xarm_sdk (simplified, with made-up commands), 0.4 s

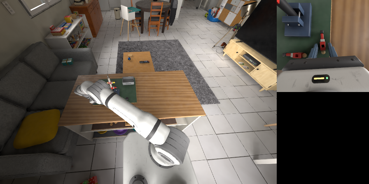R 518 433 786, 5 -50 -86, -100 -10 0, 34. Base. Camera -2 143 1580, 60 -6 -80, -9 -100 0
arm.set_servo_cartesian([518.5, 432.7, 785.9, 179.8, -30.4, -84.4])
arm.set_gripper_position(265)
base.move(0.0, 0.0, 0.0)

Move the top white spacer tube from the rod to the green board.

arm.set_servo_cartesian([520.7, 431.6, 827.4, 179.8, -30.3, -84.4])
base.move(0.2, 0.0, 0.0)
